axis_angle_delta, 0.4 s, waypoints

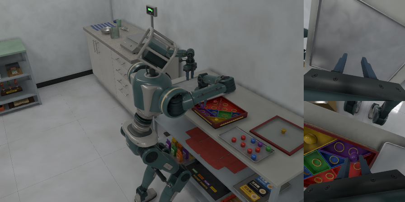R 410 -20 78, 1 0 -100, -53 85 -1, 28. L 519 280 132, 1 0 -100, 98 20 1, 43. Base. Camera -672 -1299 1118, 40 76 -52, 87 -49 -5

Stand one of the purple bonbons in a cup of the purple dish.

right position: 0.0 -0.5 -2.3; gripper: 2.6
base: 0.0 0.0 0.0
